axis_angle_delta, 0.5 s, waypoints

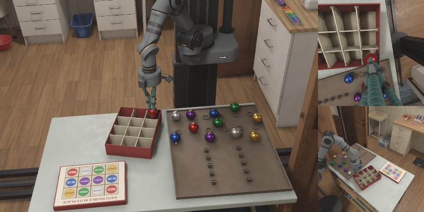R 426 -275 115, -1 1 -100, -90 -43 0, 9. Base. Camera 1797 -290 1164, -79 3 -61, 7 100 -4

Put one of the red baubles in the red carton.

position: 0.0 0.0 -4.7; rotation: -0.84 -0.55 0.00 0.5; gripper: 0.8
